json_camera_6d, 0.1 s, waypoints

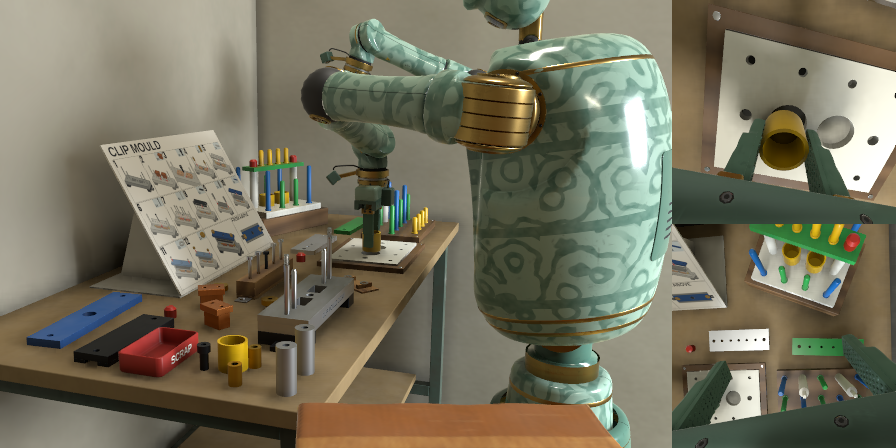R 5 -252 1683, -34 91 24, 14 -20 97, 110. L 76 33 1480, -1 98 21, 31 -20 93, 38. Base. Camera 1198, 1 -98 -20
{"right": {"position": [0.005, -0.252, 1.683], "rotation": [-0.929, -0.367, 0.057, 0.139, -0.200, 0.970], "gripper": 0.110}, "left": {"position": [0.076, 0.033, 1.480], "rotation": [-0.950, -0.072, 0.302, 0.311, -0.200, 0.929], "gripper": 0.038}, "base": [0.000, 0.000, 0.000]}

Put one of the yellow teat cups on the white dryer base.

{"right": {"position": [0.004, -0.251, 1.683], "rotation": [-0.929, -0.367, 0.057, 0.139, -0.200, 0.970], "gripper": 0.110}, "left": {"position": [0.076, 0.032, 1.484], "rotation": [-0.950, -0.072, 0.302, 0.311, -0.199, 0.929], "gripper": 0.000}, "base": [0.000, 0.000, 0.000]}
